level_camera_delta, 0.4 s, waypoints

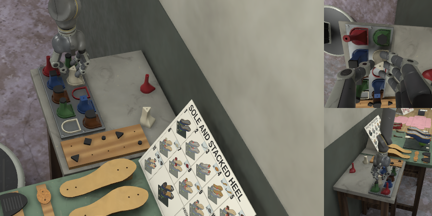R -167 1352 1376, 7 100 3, 93 -7 37, 20, tips 0 -21 176, 30 13 176, 0 22 179, -30 13 177. Base. Camera 1437, 9 74 67, 99 -12 0

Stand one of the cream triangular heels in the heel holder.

R501498501500500500505t500497500i500504500m500503500r500504500 B500500500
